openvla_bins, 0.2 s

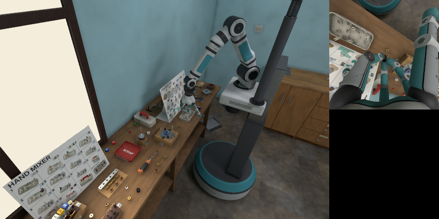R 166 12 1329, -1 79 61, -81 35 -47, 9, tips 0 -11 147, 107 -35 134, 8 10 146, -7 11 147, -102 -33 138. Base. Camera 958, 2 -80 -60

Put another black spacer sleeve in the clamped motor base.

103 151 94 128 128 128 0 128 128 128 128 128 128 128 128 128 128 128 128 128 128 128 128 128 128
